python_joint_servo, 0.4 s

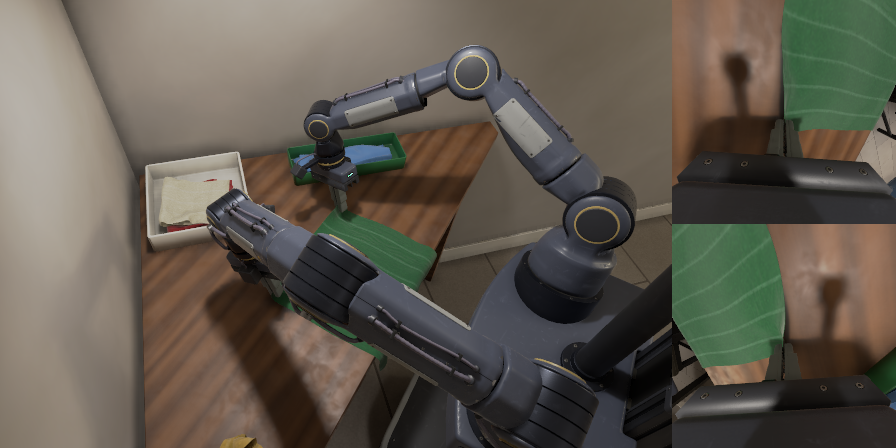R joints 4 64 16 62 -28 77 -55, 552 -142 29, -30 9 -95, 92 -24 -31, 2. L joints -1 65 9 59 -23 78 -64, 555 128 29, -31 -4 -95, -94 -12 32, 2. Torso joints 459. Base. Camera 225 520 889, 28 -55 -78, -87 -50 4
right.servo_j([0.076, 1.109, 0.284, 1.082, -0.484, 1.349, -0.966])
right.gripper.move(0.002)
left.servo_j([-0.024, 1.133, 0.165, 1.035, -0.407, 1.370, -1.110])
left.gripper.move(0.002)
torso.move(0.459)
base.move(0.000, 0.000, 0.000)

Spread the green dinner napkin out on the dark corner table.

right.servo_j([0.037, 1.232, 0.264, 0.818, -0.502, 1.425, -1.009])
right.gripper.move(0.003)
left.servo_j([-0.046, 1.264, 0.154, 0.760, -0.422, 1.451, -1.160])
left.gripper.move(0.003)
